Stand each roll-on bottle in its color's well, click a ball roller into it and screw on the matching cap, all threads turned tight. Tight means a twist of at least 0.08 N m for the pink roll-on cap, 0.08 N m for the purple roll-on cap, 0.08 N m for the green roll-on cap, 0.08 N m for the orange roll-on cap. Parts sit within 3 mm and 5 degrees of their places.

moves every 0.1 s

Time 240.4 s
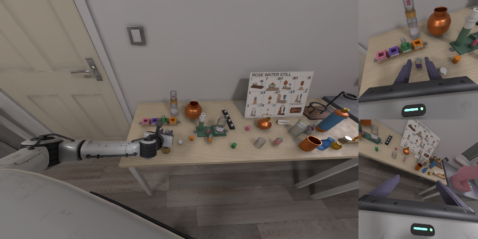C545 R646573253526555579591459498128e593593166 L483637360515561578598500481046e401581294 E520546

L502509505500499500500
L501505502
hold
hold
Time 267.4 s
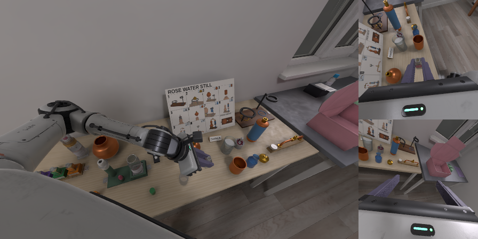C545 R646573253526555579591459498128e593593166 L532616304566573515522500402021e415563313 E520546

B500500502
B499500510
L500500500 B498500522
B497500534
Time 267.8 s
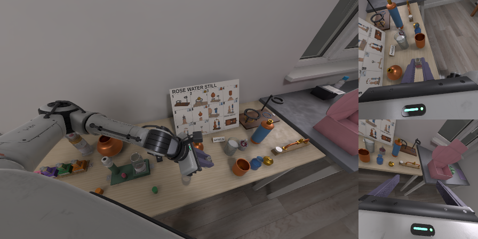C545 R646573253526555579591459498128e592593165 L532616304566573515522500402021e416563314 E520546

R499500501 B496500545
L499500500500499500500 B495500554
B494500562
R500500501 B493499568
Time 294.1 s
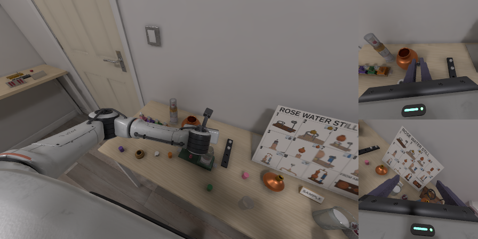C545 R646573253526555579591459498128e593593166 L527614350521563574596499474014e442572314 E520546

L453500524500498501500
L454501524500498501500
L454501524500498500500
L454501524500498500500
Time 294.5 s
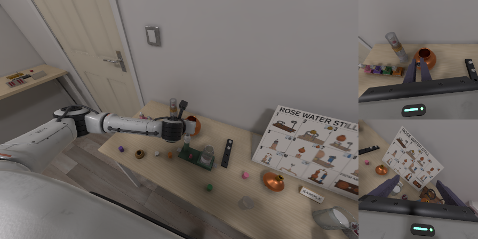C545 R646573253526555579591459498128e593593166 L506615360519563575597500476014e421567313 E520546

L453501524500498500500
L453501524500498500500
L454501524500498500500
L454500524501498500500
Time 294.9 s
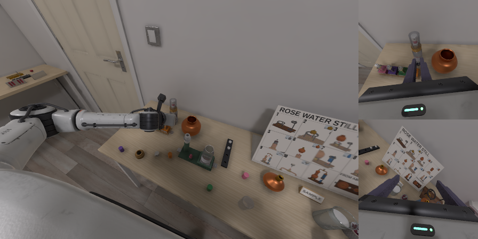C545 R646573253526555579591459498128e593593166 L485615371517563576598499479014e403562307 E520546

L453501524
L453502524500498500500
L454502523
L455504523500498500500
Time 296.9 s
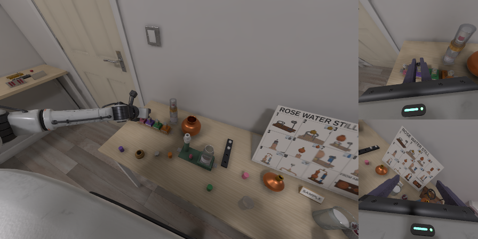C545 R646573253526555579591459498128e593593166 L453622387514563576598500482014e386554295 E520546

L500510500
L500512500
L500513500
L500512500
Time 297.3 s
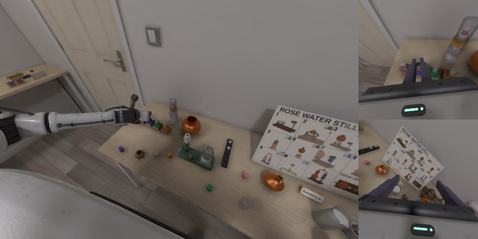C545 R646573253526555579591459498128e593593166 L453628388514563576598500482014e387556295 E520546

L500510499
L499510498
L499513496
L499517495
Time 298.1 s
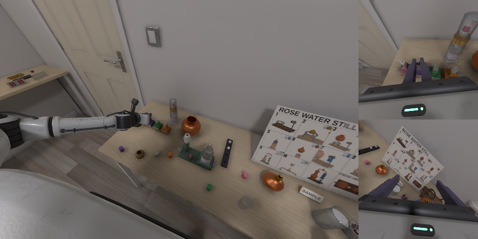C545 R646573253526555579591459498128e592593166 L453630388514560579598500483014e388559296 E520546

hold
L500516496
L500511497
L500506498
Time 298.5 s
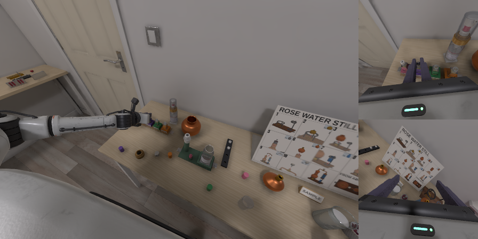C545 R646573253526555579591459498128e593593166 L453629388514561578598500483014e388558295 E520546

L500502499496500500515
hold
L500501499
hold
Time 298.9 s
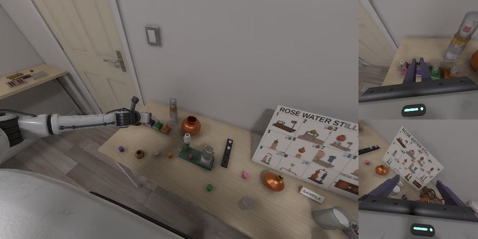C545 R646573253526555579591459498128e593593166 L453629387514563577598500483017e388558295 E520546

hold
hold
L500498501
L502491500
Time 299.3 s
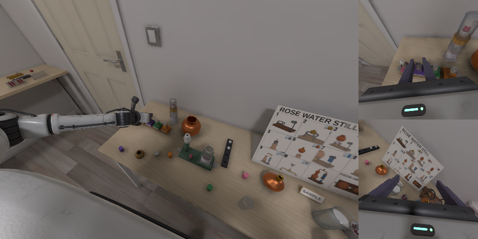C545 R646573253526555579591459498128e593593166 L453629387514563576598500483029e388558295 E520546

L506483498500501500500
L519481492499503500500e501491505
L532484486498505501500
L543488482498507501500
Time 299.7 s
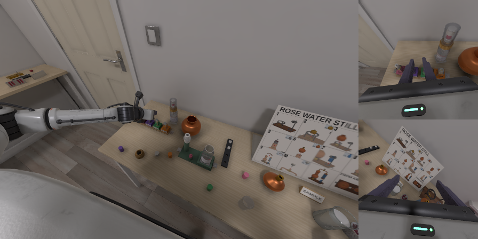C545 R646573253526555579591459498128e593593166 L464621383517565574597500477029e388554297 E520546

L547492479498508500500
L548493479498508500500
L548494479497508501500
L549495479497508501500
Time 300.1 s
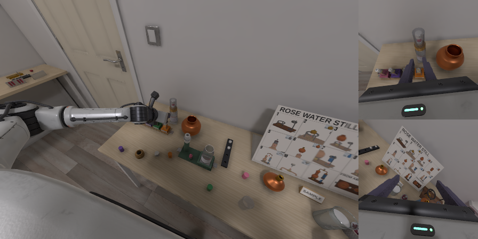C545 R646572253526555579591459498128e593593166 L485618374526568569594500465029e396557304 E520546

L549495479498508501500
L548495479498508501500
L548495479498508501500
L548495479497508501500
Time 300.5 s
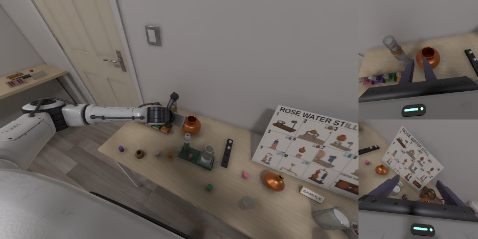C545 R646573253526555579591459498128e593593166 L507616364533570563589500454029e409560311 E520546

L548495479497508501500
L548496479498508501500
L548499479498508501500
L548503480498508501500
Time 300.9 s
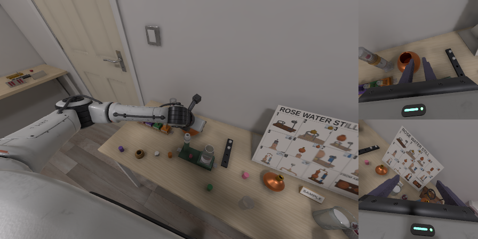C545 R646573253526555579591459498128e593593166 L525615356538573557583500445029e425561317 E520546

L547508479498508501500
L546513479498508501500
L545518480498507501500
L543523481498507501500
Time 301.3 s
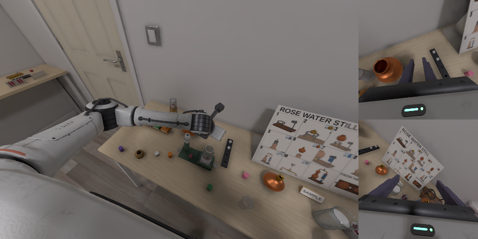C545 R646573253526555579591459498128e593593166 L548622346543576549576500435029e443565318 E520546

L542526482499507501500
L540527482499507501500
L537527483499507501500
L528524488499505500500
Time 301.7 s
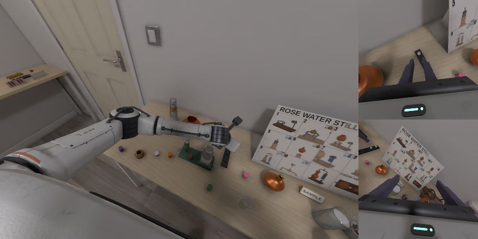C545 R646573253526555579591459498128e593593166 L565633339546578544569500427029e459569314 E520546

L518520492499503500500
L508510497
L502503499
hold
hold
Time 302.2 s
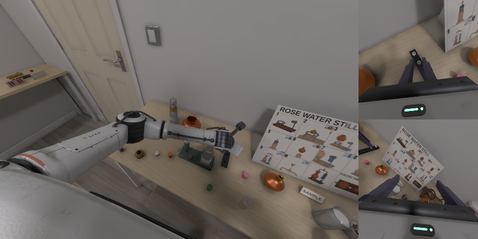C545 R646573253526555579591459498128e593593166 L569637338546578542568500426029e464572311 E520546

hold
hold
hold
L499501500
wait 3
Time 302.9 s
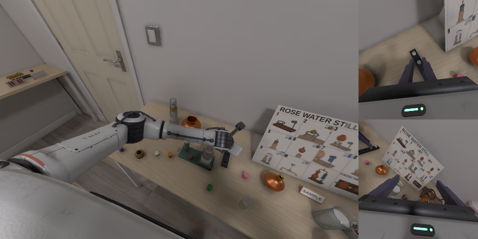C545 R646573253526555579591459498128e593593166 L569638338546578542568500426029e463572311 E520546

L502504501
L503508502
L504511503
L504512504
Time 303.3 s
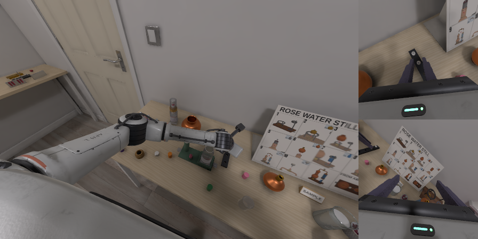C545 R646573253526555579591459498128e593593166 L570641338546578542568500426029e465573310 E520546

L504511504
L503509503
L502505502
hold
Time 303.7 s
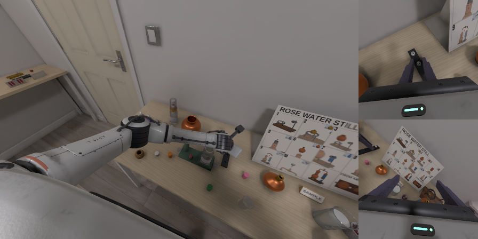C545 R646573253526555579591459498128e593593166 L571644340546578542567500426029e467574309 E520546

hold
L499500500500500500471
hold
hold
hold
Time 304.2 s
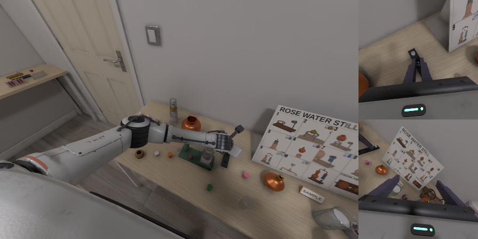C545 R646573253526555579591459498128e593593166 L571644340547578542567500426014e467574309 E520546

hold
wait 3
L501493500
L499485501
L492479503500499500500
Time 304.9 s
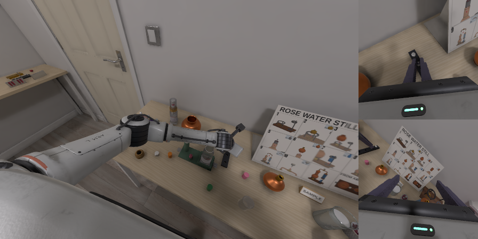C545 R646573253526555579591459498128e593593166 L571641340546578542568500426013e466573310 E520546

L484475507
L474473511500498500500
L467472513500496500500
L463472515500495500500
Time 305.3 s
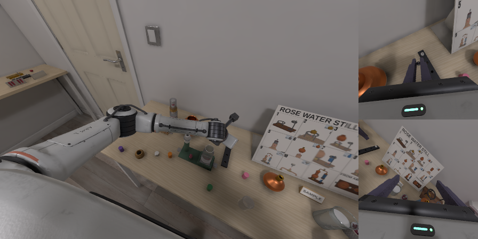C545 R646573253526555579591459498128e593593166 L560630344545577544570500429013e455568315 E520546

L461473516500496501500
L460475516500496501500
L460476517500495500500
L458480518500495500500
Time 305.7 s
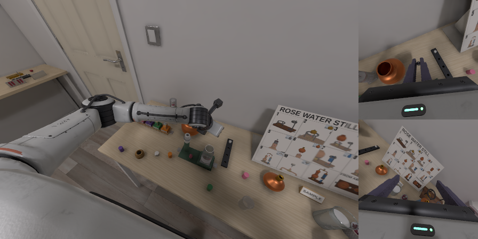C545 R646573253526555579591459498128e593593166 L545619350542577547574500433013e439561319 E520546

L456485518500495500500
L455490518500495500500
L454492518499495500500
L454495519500495501500
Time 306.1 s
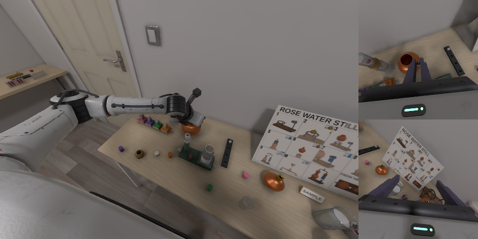C545 R646573253526555579591459498128e593593166 L522613359539577550580499440013e422557317 E520546

L454499519500495501500
L454501519500495500500
L454503519500495500500
L453504519500495500500
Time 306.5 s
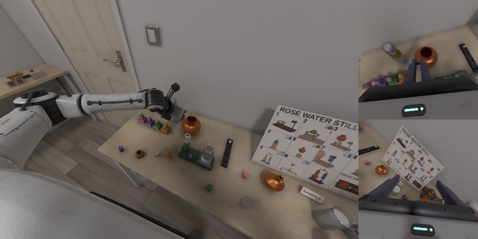C545 R646573253526555579591459498128e593593166 L502613367534577553584500446013e407554311 E520546

L453504519500494500500
L453504519500494501500
L454505519500495501500
L455508518500495500500
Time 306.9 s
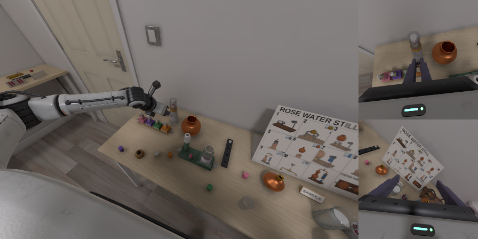C545 R646573253526555579591459498128e593593166 L483614375530578555588500452013e395551304 E520546

L458511516500495500500
L471514512500497500500
L484516507500498500500
L494511502e500499500
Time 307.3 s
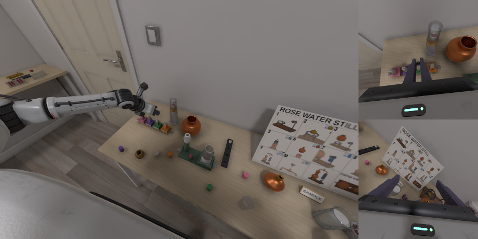C545 R646573253526555579591459498128e593593166 L468620381527578557590500457013e390551300 E520546

hold
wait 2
L500500500
hold
L500502500
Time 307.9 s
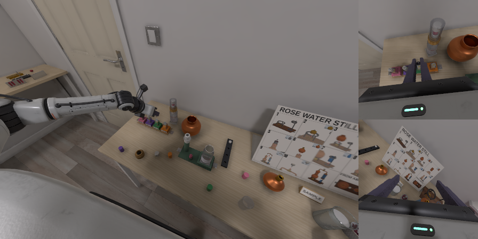C545 R646573253526555579591459498128e593593166 L467621381527578557591500458013e390551300 E520546

L500506500
L500510500
L500513500
L500513500
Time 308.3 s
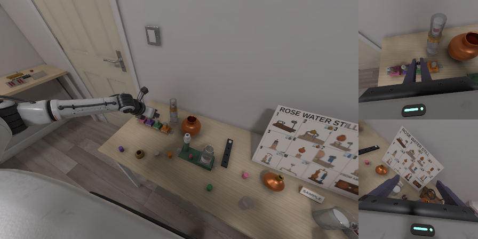C545 R646573253526555579591459498128e593593166 L467625381527578557591500458013e391552300 E520546

L499512500
L499512499
L498517496
L497521495
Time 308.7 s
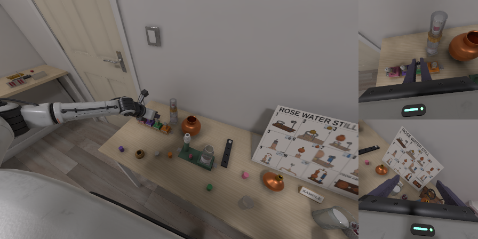C545 R646573253526555579591459498128e593593166 L467627382528576559591500458014e391554301 E520546

L496525494
L499517499
hold
hold
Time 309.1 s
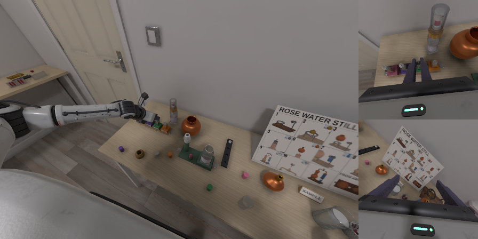C545 R646573253526555579591459498128e593593166 L467630381527576559591500458014e391555300 E520546

hold
L499510498
L499507499
L500503500
L500500500499500501510
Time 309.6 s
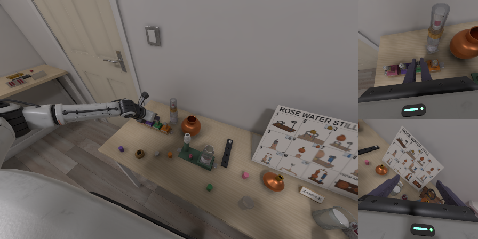C545 R646573253526555579591459498128e593593166 L467630381527577558591500458014e391554300 E520546

L500499500499500500506
hold
hold
hold
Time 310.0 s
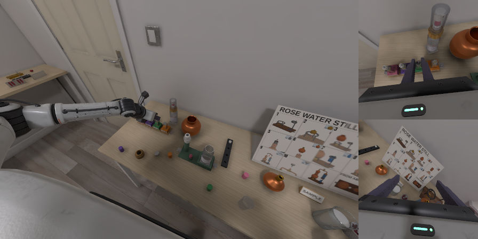C545 R646573253526555579591459498128e593593166 L467630380527578557591500458020e391554300 E520546

hold
L500499501
L500497501
L501494501
L501492502
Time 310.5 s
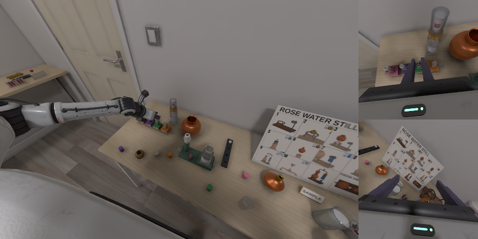C545 R646573253526555579591459498128e593593166 L467629381527578557591500458020e391553300 E520546

L501492502
L500495501
hold
L500500500
L500500500500500500490
hold
